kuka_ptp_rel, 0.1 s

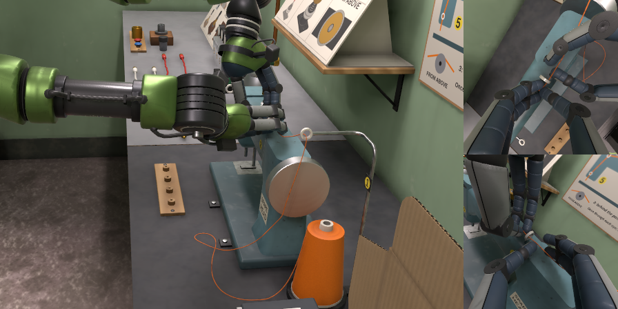R joints 5 8 80 55 -75 -12, 662 -113 229, 84 47 -26, 53 -63 57, 9, tips 0 -14 146, 12 12 147, -12 12 147. L joints -21 35 59 31 -98 46, 660 -62 228, 37 -17 -92, -83 -49 -24, 0, tips 0 6 145, 12 -5 147, -12 -5 146. Torso joints 804. Base. Camera 413 -1010 618, 18 88 -44, 98 -17 5

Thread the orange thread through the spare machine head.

R: PTP_REL {A1 0.52, A2 -0.96, A3 1.47, A4 -0.04, A5 -0.72, A6 0.11}
R: GRIP(9.8)
L: PTP_REL {A1 0.04, A2 -0.06, A3 0.66, A4 0.05, A5 -0.54, A6 0.29}
